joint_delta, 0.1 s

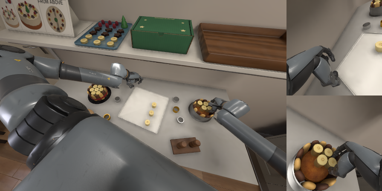R joints 35 60 -61 104 26 -54 66, 597 -219 66, -2 -1 -100, 100 1 -2, 16, tips 17 24 124, 26 70 125, 6 44 71, -13 40 63. L joints 21 95 -58 124 34 -27 57, 490 320 106, 0 -1 -100, -97 26 0, 19, tips 17 -22 108, 26 -71 109, 6 -44 75, -13 -40 67. Torso joints 736. Base. Head 30 56. Camera 112 36 659, 48 28 -83, 50 -87 0

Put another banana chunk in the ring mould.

R500500500500500500500498t500500500i500499500m500500500r500500500 L500500500500500500500501t500500500i500500500m500500499r500500499 B500500500
